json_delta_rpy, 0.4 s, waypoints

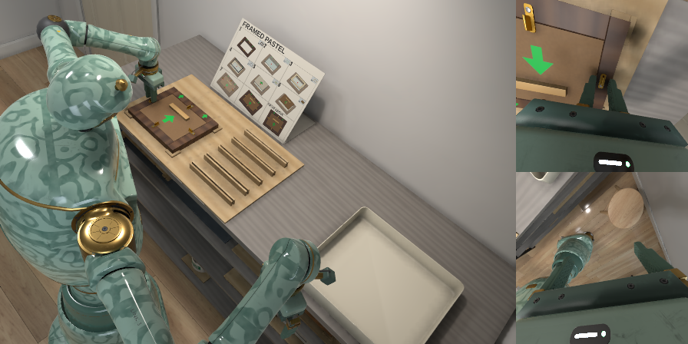R 362 -438 281, 0 1 -100, 1 -100 -1, 110. L 301 538 58, 1 -1 -100, -40 91 -1, 22. Base. Camera 85 -730 1162, 33 56 -76, 92 -36 13

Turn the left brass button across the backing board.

{"right": {"position": {"x": 0.2, "y": -0.3, "z": -0.1}}, "left": {"position": {"x": 0.3, "y": 0.2, "z": -7.2}, "rotation": {"roll": 0.3, "pitch": -0.1, "yaw": 0.1}}, "base": {"forward": 0.0, "left": 0.1, "turn_left": 0.0}}
